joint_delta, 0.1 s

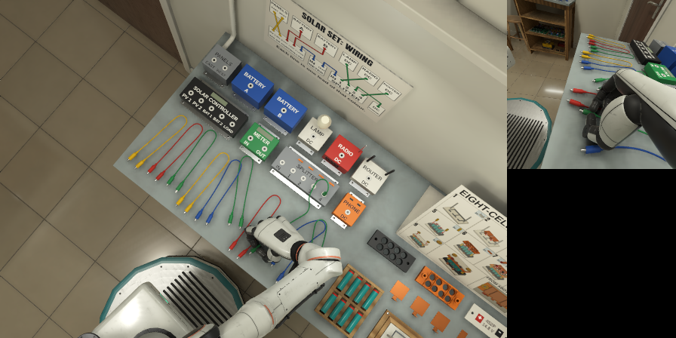R joints 13 32 100 8 91 -133, 498 18 -2, -38 4 -93, 13 99 -1, 0, tips 24 54 154, 26 79 156, 9 61 100, -14 57 89, -30 56 81. Torso joints 431. Base. Camera 496 43 1404, 12 11 -99, 72 -70 1

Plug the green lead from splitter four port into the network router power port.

R500501500499500500501t501510495i502491495m500500496r500500496l501501497 B500500500
